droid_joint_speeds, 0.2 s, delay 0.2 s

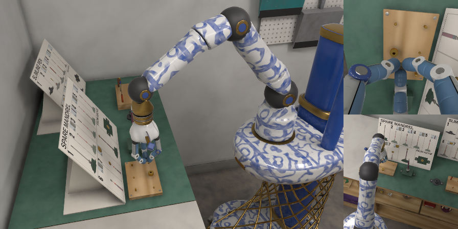R joints 9 32 8 91 -4 57 38, 562 -22 110, 1 2 -100, 79 -61 0, 5, tips 0 -10 146, 9 6 146, -10 5 146. Torso joints 517. Camera 790 715 797, -33 -76 -56, -91 41 -2

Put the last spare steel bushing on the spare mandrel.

[0.38, -0.13, 0.06, -0.27, 0.05, 0.38, -0.83, 1.00, 0.000, 0.000, 0.000, 0.000, 0.000, 0.000, 0.000, 0.000, 0.000, 0.000]
